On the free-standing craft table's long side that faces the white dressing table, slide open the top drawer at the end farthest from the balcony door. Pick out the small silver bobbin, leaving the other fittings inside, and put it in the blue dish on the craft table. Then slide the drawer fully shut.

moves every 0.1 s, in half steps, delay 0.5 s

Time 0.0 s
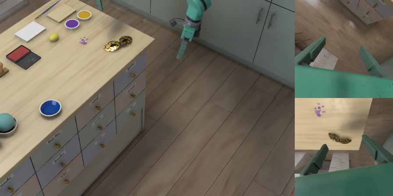C549 R460825687511599487539508592104e488802773 L551816592479597488524517595104e581795684

hold
B501502500
B505507500
B510514500
B515521500
B519528500
B523535500
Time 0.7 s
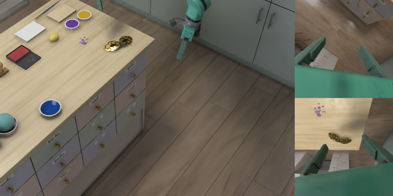C549 R460825687511599487539508592104e488802773 L551817592479597488524517596104e581795683

B527540500
B531545500
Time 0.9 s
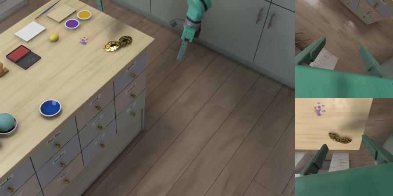C549 R460825684511599487539508592104e489802770 L552817589479597488524517596104e582795680

B534550500
B536553500
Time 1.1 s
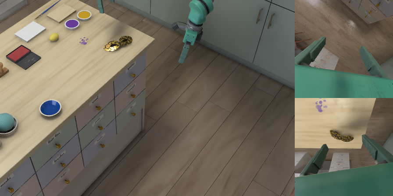C549 R463825678511599487539508592104e492802764 L554817582479597488524517596104e585795674

B538556500
B540558500
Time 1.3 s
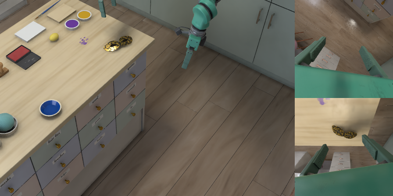C549 R466825668511599487539508592104e495802754 L557817573479597488524517596104e588795664

B540559500
B541560500
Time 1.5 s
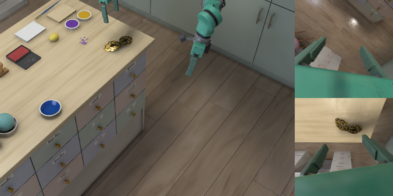C549 R470825656511599487539508592104e499802742 L561817561479597488524517596104e592795653

B540559500
B540558500
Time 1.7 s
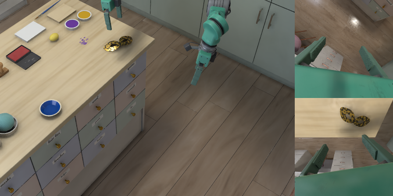C549 R475825643511599487539508592104e504802729 L566817547479597488524517596104e597795639

B537555500
B535552500
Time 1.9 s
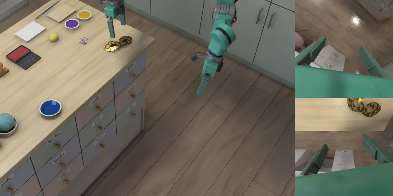C549 R480825628511599487539508592104e509802714 L571817533479597488524517596104e602795624

B533548500
B529542501
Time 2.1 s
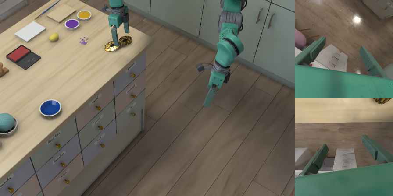C549 R485825613511599487539508592104e514802700 L576816518479597488524517595104e607795610

B525537500
B522532500
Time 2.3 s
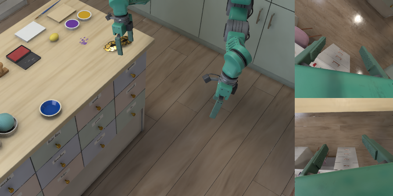C549 R490825600511599487539508592104e519802686 L581816504479597488524517595104e612795596

B518525500
B513518500
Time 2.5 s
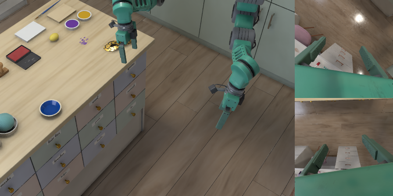C549 R495825587511599487539508592104e523802674 L586816492479597488524517595104e616795584

B507511500
B503505500
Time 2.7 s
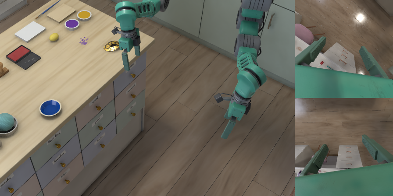C549 R498825578511599487539508592104e526802665 L589816483479597488524517596104e620795575

hold
hold
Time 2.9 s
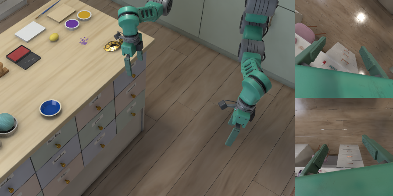C549 R500825571511599487539508592104e529802658 L591816476479597488524517596104e622795568

hold
hold
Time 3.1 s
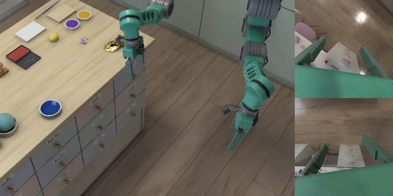C549 R501825568511599487539508592104e530802655 L592816473479597488524517596104e623795565

hold
hold
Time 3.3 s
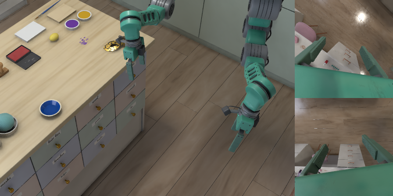C549 R501825568511599487539508592104e530802654 L592816473479597488524517596104e623795564

R499512509500502504500
R501528522499504509492
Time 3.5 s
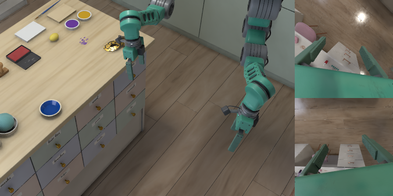C549 R501825568511599487539508592104e530802654 L592817473479597488524517596104e623795565

R502550540501506514500e524524554
R501568554502510520485
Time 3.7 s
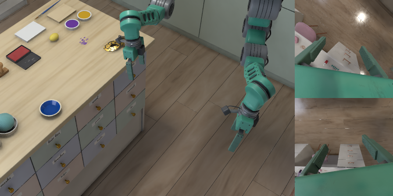C549 R501825568511599487539508592104e530802654 L592816473479597488524517596104e623795565

R500578563502512524500
R499580564504512525479
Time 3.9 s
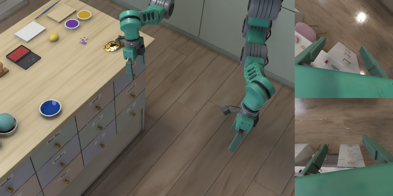C549 R501826569509599487540508591104e530803655 L592816473479597488524517596104e623795565

R500582567504512525500
R500582567504512525473
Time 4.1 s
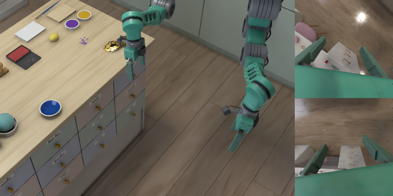C549 R501831573504599487541510591104e533806661 L592816473479597488524517596104e623795565

R500580567505512526500
R499580569505514526481
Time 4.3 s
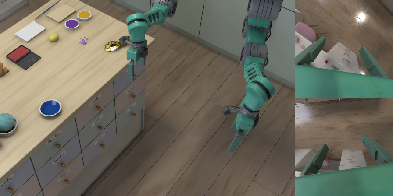C549 R501839579495599488544513589104e536810670 L592816473479597488524517596104e623795564

R501578570506512525500
R502578568506512525492
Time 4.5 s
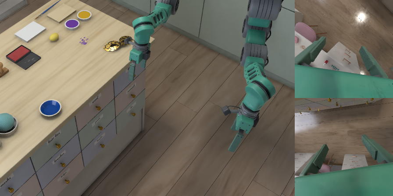C549 R501848586485598489547517587097e539813679 L592816473479597488524517596104e623795564

R502580568506512525500
R500578567506512525491
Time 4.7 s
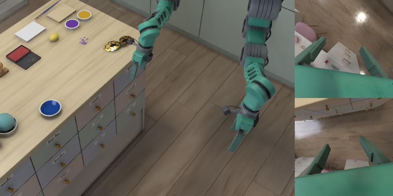C549 R501856594475597492549520585080e541813689 L592817473479597488524517596104e623795564

R501578570508514526500
R503578571509514524492
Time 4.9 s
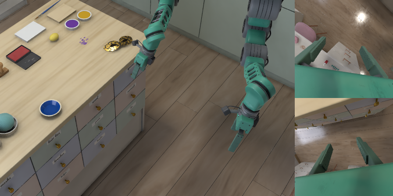C549 R501865601466594495551523583070e540812697 L592816473479597488524517596104e623795564

R504576569509512524500
R504576569509512524492
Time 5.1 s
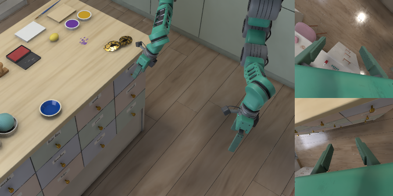C549 R501873608457590499552525581063e538811703 L592816473479597488524517596104e623795564

R503574567510512522500
R502570564510512519496
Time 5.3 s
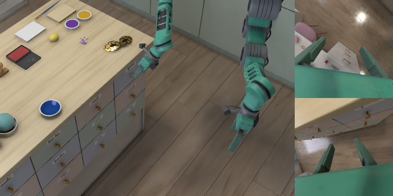C549 R501882616449586504554528580057e534811707 L592817473479597488524517596104e623795564

R502552548507508516500
R502534532506506510500
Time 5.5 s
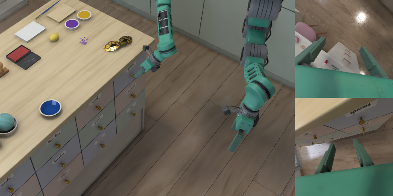C549 R502890624442581510555530578051e530811708 L592816473479597488524517596104e623795564

R503516515
hold
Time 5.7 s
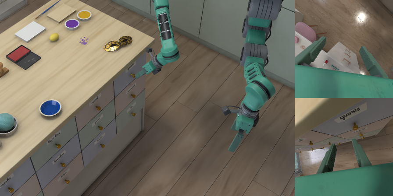C549 R502898631435575515555532577044e525813706 L592817473479597488524517596104e623795564

R499500502500500500500
Re494518510
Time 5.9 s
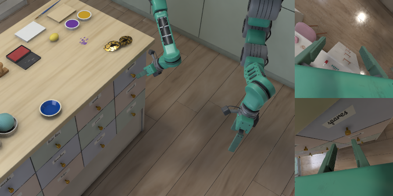C549 R502904636431570519555534576042e522814704 L592816473479597488524517596104e623795565

hold
hold
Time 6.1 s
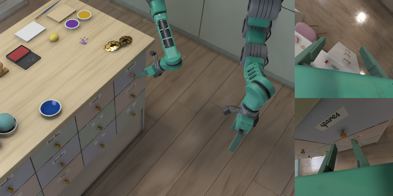C549 R502906638430568521556534576042e522815703 L592816473479597488524517596104e623795565

R496504502
R490508506500500500496
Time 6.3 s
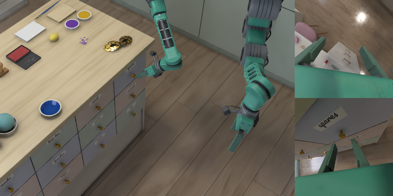C549 R502906638430568521556534576042e522815703 L592817473479597488524517596104e623795565

R478516510
R468522511500500500494
R466524515
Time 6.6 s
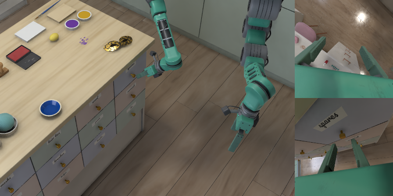C549 R502906638430568521556534575042e522815703 L592816473479597488524517596104e623795564

R467522513
R473518510
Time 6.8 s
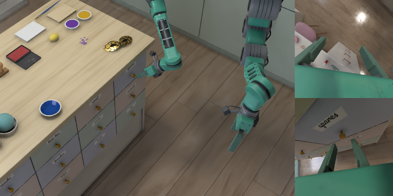C549 R501907639430568521556534576042e522815704 L592816473479597488524517596104e623795564

R483512506
hold
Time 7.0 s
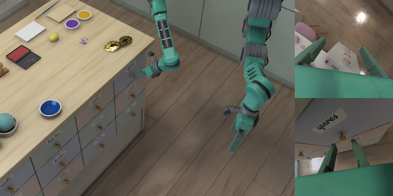C549 R498909640430568521556534575037e525815705 L592816473479597488524517596104e623795565

hold
hold
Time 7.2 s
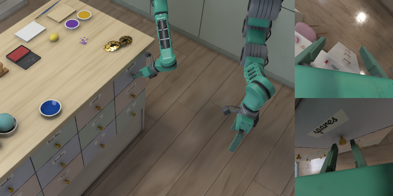C549 R494912642430568521556534575036e529815706 L592816473479597488524517596104e623795565

R500500500500500500464
hold
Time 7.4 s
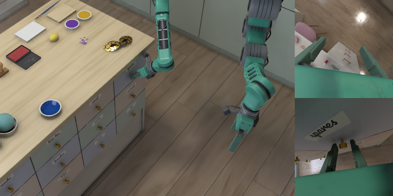C549 R492913642430568521556534575036e531816706 L592816473479597488524517596104e623795565

hold
hold
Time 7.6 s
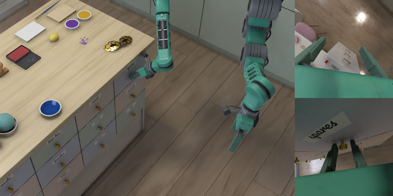C549 R492913642430568521556534576036e532816706 L592816473479597488524517596104e623795565

hold
hold
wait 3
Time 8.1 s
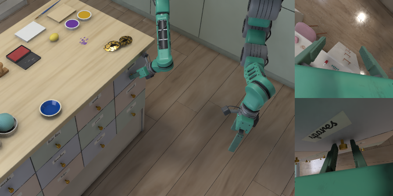C549 R492913642430568521556534576036e532816706 L592816473479597488524517596104e623795564

hold
hold
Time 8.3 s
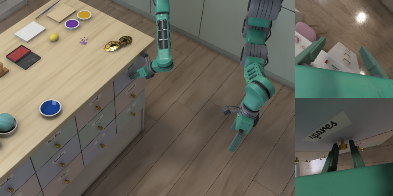C549 R492913642430568521556534576023e532816706 L592816473479597488524517596104e623795565

hold
R509500496
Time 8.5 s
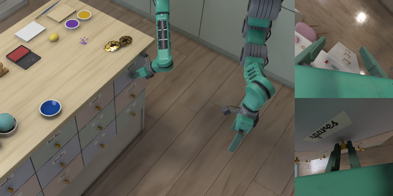C549 R492913642430568521556534576021e532816706 L592816473479597488524517596104e623795564

R520500489
R540500475
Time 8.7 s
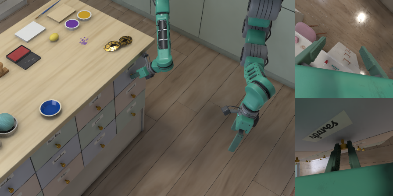C549 R492913642430568521556534576021e532816706 L592816473479597488524517596104e623795564

R558500460
R571500449
R580500442
R584500440
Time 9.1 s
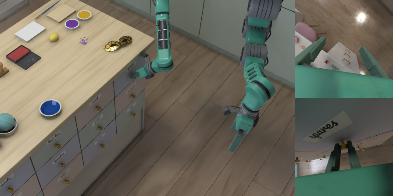C549 R492913642430568521556534576021e530816706 L592817473479597488524517596104e623795565

R587500438
R587500438
